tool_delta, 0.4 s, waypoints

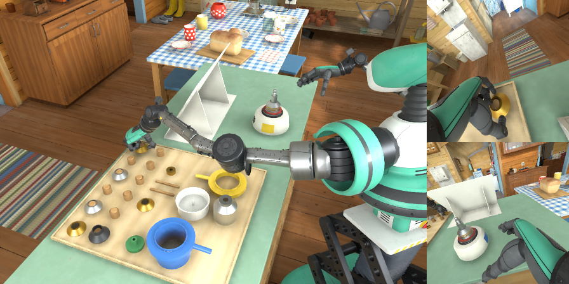R 412 719 1254, -57 65 -50, -68 -4 73, 96, tips 15 -12 123, 21 106 124, 4 106 125, -13 107 122, -28 104 102. L -283 841 1003, 8 99 10, 99 -7 -9, 35, tips 15 -12 111, 15 -82 113, 6 -43 74, -10 -40 66, -22 -39 60. Base. Camera 858, 0 63 78, 100 0 0

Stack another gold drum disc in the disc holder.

R500500500t500500500 L500500503500500500499t500500499i501503498m500500500r500500500l501500500 B500500500
